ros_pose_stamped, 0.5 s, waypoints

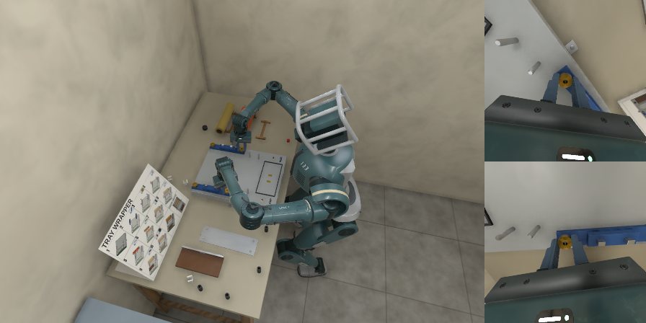R 401 -250 70, 0 0 -100, 99 -10 0, 24. L 473 20 71, 1 0 -100, 91 41 1, 24. Base. Camera 333 847 1334, 4 -62 -78, -100 -1 -5
right_pose: {position: {x: 0.4006, y: -0.2504, z: 0.0703}, orientation: {x: -0.742, y: -0.670, z: 0.000, w: 0.002}}
right_gripper: {position: 0.0243}
left_pose: {position: {x: 0.4729, y: 0.0196, z: 0.0707}, orientation: {x: 0.543, y: 0.840, z: 0.003, w: 0.005}}
left_gripper: {position: 0.0240}
base: {forward: 0.0000, left: 0.0000, turn_left: 0.000}

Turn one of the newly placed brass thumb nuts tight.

right_pose: {position: {x: 0.4016, y: -0.2506, z: 0.0705}, orientation: {x: -0.984, y: -0.176, z: -0.001, w: 0.002}}
right_gripper: {position: 0.0197}
left_pose: {position: {x: 0.4715, y: 0.0188, z: 0.0687}, orientation: {x: 0.870, y: 0.494, z: 0.005, w: 0.003}}
left_gripper: {position: 0.0151}
base: {forward: 0.0000, left: -0.0002, turn_left: 0.000}
